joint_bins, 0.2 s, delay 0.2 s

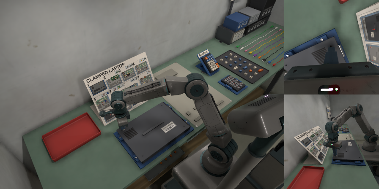R joints -11 30 45 88 -22 71 -13, 449 357 69, 0 0 -100, 96 -29 0, 0. Torso joints 327. Base. Camera -131 597 986, 58 -37 -73, -56 -83 -2

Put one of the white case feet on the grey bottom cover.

127 129 127 129 127 126 129 0 128 128 128 128
